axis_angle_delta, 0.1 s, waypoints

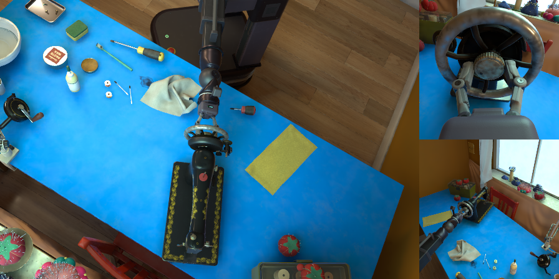R 305 802 183, 32 95 1, 93 -31 21, 41. Camera 564 1207 1250, -23 -33 -92, -95 26 14

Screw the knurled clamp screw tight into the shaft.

position: 0.2 0.0 0.0; rotation: 0.31 0.95 -0.01 17.8; gripper: 3.0
